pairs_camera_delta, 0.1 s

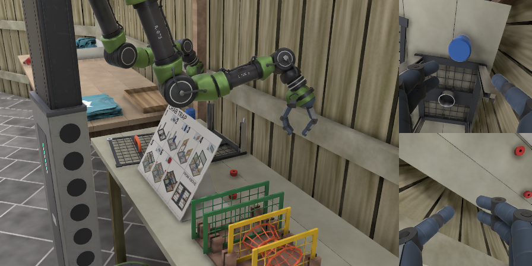R 323 -9 1428, 0 93 38, -91 -15 38, 29, tips 0 -24 145, 12 23 146, -12 23 146. L -23 -190 2065, -2 93 36, 86 -17 48, 71, tips 0 45 146, 12 -43 147, -12 -43 147. Base. Camera 1582, 0 -92 -38

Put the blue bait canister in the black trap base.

R: position x=-1 y=+0 z=+0 rotation rx=+0.0 ry=+0.0 rz=-0.1 grip=+1 thumb thumb_x=+0 thumb_y=+0 thumb_z=+0 index index_x=+0 index_y=+0 index_z=+0 middle middle_x=+0 middle_y=+0 middle_z=+0 | L: position x=-21 y=+38 z=+22 rotation rx=+0.0 ry=-0.5 rz=-0.2 grip=+1 thumb thumb_x=+0 thumb_y=+0 thumb_z=+0 index index_x=+0 index_y=+0 index_z=+0 middle middle_x=+0 middle_y=+0 middle_z=+0 | base forward=+0 left=+0 turn_left=+0.0
